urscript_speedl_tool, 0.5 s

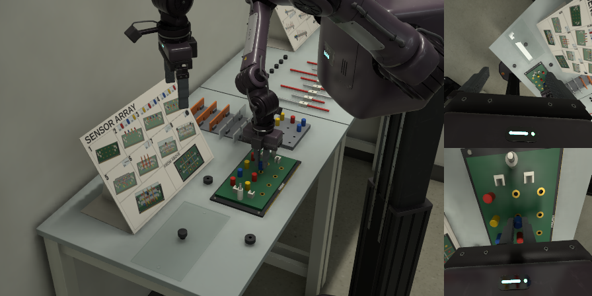R 123 1064 1481, 0 100 0, 89 0 -46, 14. L -96 630 1148, 0 100 0, -30 0 95, 110. Base. Camera 1967, 0 56 83, 100 0 0

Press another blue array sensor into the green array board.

speedl(in_tool([0.000, 0.000, 0.014, 0.00, 0.00, 0.00]), a=5) # right
rq_move(254) # right
speedl(in_tool([0.001, -0.001, 0.000, 0.00, 0.00, 0.00]), a=5) # left
rq_move(0) # left
set_base([0.000, 0.000, 0.000])
